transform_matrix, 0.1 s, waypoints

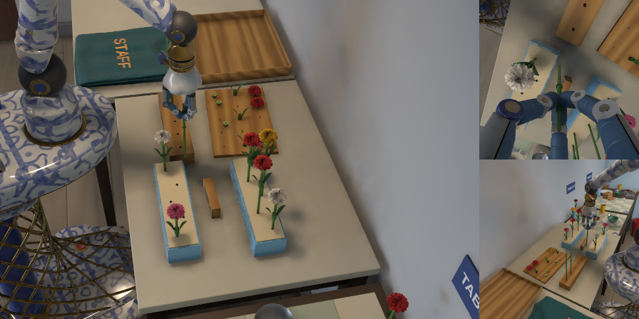R 329 -207 241, 0 0 -100, 91 -42 0, 1, tips 0 -8 146, 7 4 146, -7 4 146. Base. Camera -184 -1195 1225, 40 57 -72, 84 -54 4
matrix: 0.421 0.907 0.002 0.329 0.907 -0.421 0.004 -0.207 0.004 0.001 -1.000 0.241; gripper: 0.001; thumb: 0.000 -0.008 0.146; index: 0.007 0.004 0.146; middle: -0.007 0.004 0.146
base: 0.000 0.000 0.000

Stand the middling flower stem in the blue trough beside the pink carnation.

matrix: 0.422 0.907 -0.001 0.272 0.907 -0.422 -0.004 -0.312 -0.004 0.001 -1.000 0.246; gripper: 0.000; thumb: 0.000 0.004 0.140; index: -0.009 -0.005 0.136; middle: 0.009 -0.005 0.135
base: 0.000 0.000 0.001
